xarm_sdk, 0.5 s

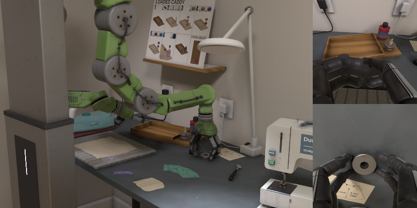R 487 -270 16, 4 0 -100, -14 99 0, 48, tips 19 -33 146, 18 32 146, -18 31 146, -18 -32 146. L 428 39 129, 90 -8 -44, -9 -100 0, 0, tips 0 0 146, 18 -11 108, -18 -11 108, -18 11 108. Base. Camera -906 -1354 665, 69 68 -24, 70 -71 0
right.set_servo_cartesian([486.6, -269.7, 15.6, -179.7, 2.2, -171.9])
right.set_gripper_position(325)
right.move_thumb(19.0, -32.5, 146.1)
right.move_index(18.4, 31.8, 146.0)
right.move_middle(-18.4, 30.8, 145.9)
right.move_ring(-18.4, -32.0, 146.1)
left.set_servo_cartesian([427.9, 39.3, 129.4, -179.9, -64.0, -5.1])
left.set_gripper_position(0)
left.move_thumb(-0.1, -0.2, 146.3)
left.move_index(18.4, -11.2, 108.0)
left.move_middle(-18.4, -11.3, 108.2)
left.move_ring(-18.4, 11.3, 108.4)
base.move(0.0, 0.0, 0.0)

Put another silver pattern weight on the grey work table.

right.set_servo_cartesian([497.4, -245.4, 55.8, -179.7, 2.2, -171.9])
right.set_gripper_position(341)
right.move_thumb(19.0, -33.0, 146.1)
right.move_index(18.4, 33.1, 147.0)
right.move_middle(-18.4, 32.6, 146.4)
right.move_ring(-18.4, -33.1, 146.0)
left.set_servo_cartesian([427.6, 39.3, 129.6, -180.0, -64.0, -5.1])
left.move_thumb(-0.1, -0.1, 146.3)
left.move_index(18.4, -11.1, 107.9)
left.move_middle(-18.4, -11.5, 108.5)
left.move_ring(-18.4, 11.6, 108.5)
base.move(-0.1, -0.1, 0.0)
